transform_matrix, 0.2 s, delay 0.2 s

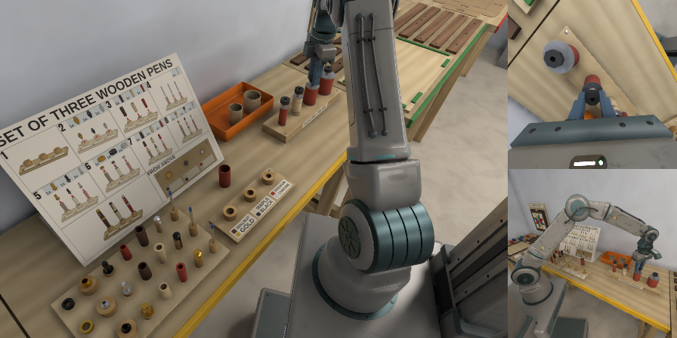R 214 -584 981, 0 0 -100, -46 89 0, 25. Base. Camera 217 312 1495, 12 -67 -73, -97 -23 5
matrix: -0.886 -0.464 0.002 0.214 -0.464 0.886 0.002 -0.584 -0.003 0.001 -1.000 0.981; gripper: 0.025
base: 0.000 0.000 0.000

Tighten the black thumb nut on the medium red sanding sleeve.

matrix: -0.871 0.491 0.005 0.215 0.491 0.871 -0.005 -0.585 -0.006 -0.002 -1.000 0.982; gripper: 0.000
base: 0.000 0.000 -0.001
